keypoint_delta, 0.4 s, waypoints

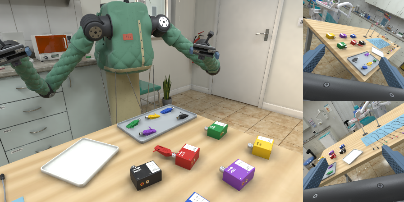R -511 89 679, 54 7 -84, -82 27 -51, 110. L 248 118 897, -18 7 -98, -97 -19 16, 110. Camera 320, -1 36 93, 100 3 0

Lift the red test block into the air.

R519498489463522478541495527 L501519490541499492462483506
